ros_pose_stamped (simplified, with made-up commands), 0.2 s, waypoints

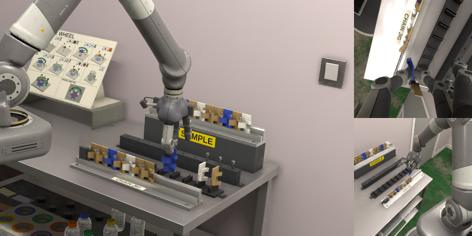R 571 -102 148, 12 9 -99, 83 54 15, 0, tips 0 -12 175, 30 99 175, 0 8 177, -30 97 175. Base. Camera -623 -1369 775, 66 69 -29, 74 -67 8
pose: {position: {x: 0.5708, y: -0.1021, z: 0.1483}, orientation: {x: 0.477, y: 0.876, z: 0.067, w: 0.033}}
gripper: {position: 0.0000}
thumb: {thumb_x: 0.0000, thumb_y: -0.0120, thumb_z: 0.1747}
index: {index_x: 0.0303, index_y: 0.0988, index_z: 0.1747}
middle: {middle_x: 0.0000, middle_y: 0.0084, middle_z: 0.1774}
ring: {ring_x: -0.0303, ring_y: 0.0971, ring_z: 0.1751}
base: {forward: 0.0000, left: 0.0000, turn_left: 0.000}

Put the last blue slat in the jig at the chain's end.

pose: {position: {x: 0.5492, y: -0.1122, z: 0.1467}, orientation: {x: 0.582, y: 0.810, z: 0.062, w: 0.041}}
thumb: {thumb_x: 0.0000, thumb_y: 0.0096, thumb_z: 0.1639}
index: {index_x: 0.0303, index_y: 0.0969, index_z: 0.1753}
middle: {middle_x: 0.0000, middle_y: -0.0265, middle_z: 0.1565}
ring: {ring_x: -0.0303, ring_y: 0.0956, ring_z: 0.1761}
base: {forward: -0.0001, left: 0.0000, turn_left: 0.000}
